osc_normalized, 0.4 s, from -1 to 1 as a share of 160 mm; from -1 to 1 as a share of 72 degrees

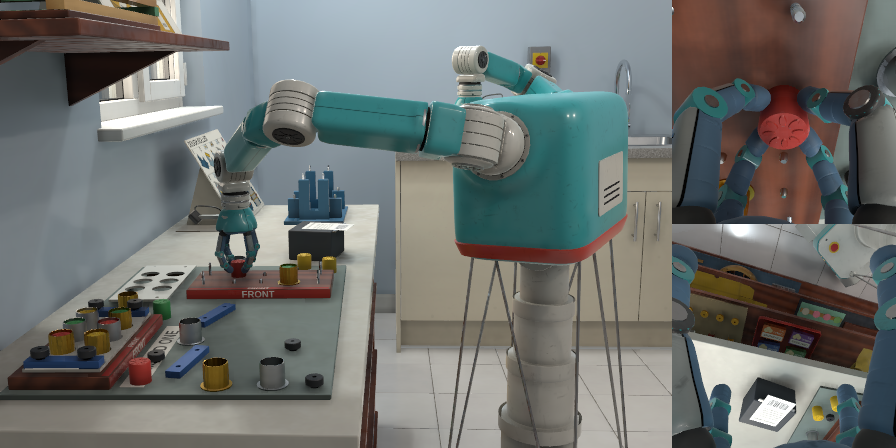R 280 -265 257, 0 0 -100, 0 100 0, 126, tips 0 -73 123, 72 0 123, 0 72 123, -72 0 123. L 564 300 52, 0 -1 -100, 96 -26 0, 28, tips 0 21 122, 21 0 122, 0 -21 123, -20 0 122. Base. Camera -458 1517 457, 53 -83 -20, -85 -53 -2

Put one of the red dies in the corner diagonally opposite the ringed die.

[0.000, 0.000, 0.000, 0.000, 0.000, 0.000, -1.00, 0.000, 0.000, 0.000, 0.000, 0.000, 0.000, 0.000, 0.000, 0.000, 0.000, 0.000, 0.000, 0.000, 0.000, 0.000, 0.000, 0.000, 0.000, 0.33, 0.000, 0.054, 0.001, 0.053, 0.000, 0.001, 0.000, -0.052, 0.002, -0.052, 0.000, 0.002, 0.000, 0.000, 0.000]
